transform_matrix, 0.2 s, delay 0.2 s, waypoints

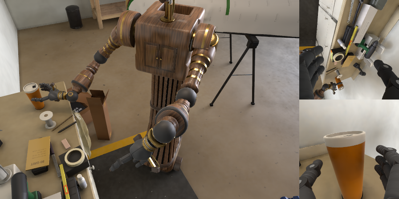R 383 -757 137, 26 -96 3, -96 -26 -3, 110, tips 0 -65 144, 23 62 146, 0 62 147, -23 62 147. L 760 87 382, 27 -54 -79, 76 -38 52, 104, tips 0 61 145, 23 -60 147, 0 -60 146, -23 -60 146. Camera 1135 326 1165, -66 -25 -70, -36 93 1
right matrix: -0.035 -0.965 0.262 0.383 0.020 -0.263 -0.965 -0.757 0.999 -0.028 0.029 0.137; gripper: 0.110; thumb: 0.000 -0.065 0.144; index: 0.023 0.062 0.146; middle: 0.000 0.062 0.147; ring: -0.023 0.062 0.147
left matrix: 0.583 0.765 0.274 0.760 0.751 -0.378 -0.542 0.087 -0.311 0.521 -0.795 0.382; gripper: 0.104; thumb: 0.000 0.061 0.145; index: 0.023 -0.060 0.147; middle: 0.000 -0.060 0.146; ring: -0.023 -0.060 0.146

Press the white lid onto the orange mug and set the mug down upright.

right matrix: -0.033 -0.965 0.261 0.374 0.019 -0.262 -0.965 -0.724 0.999 -0.027 0.027 0.153; index: 0.023 0.063 0.146; middle: 0.000 0.063 0.147; ring: -0.023 0.063 0.147
left matrix: 0.585 0.763 0.275 0.760 0.748 -0.376 -0.546 0.088 -0.313 0.526 -0.791 0.382; gripper: 0.103; index: 0.023 -0.061 0.146; middle: 0.000 -0.061 0.146; ring: -0.023 -0.061 0.146
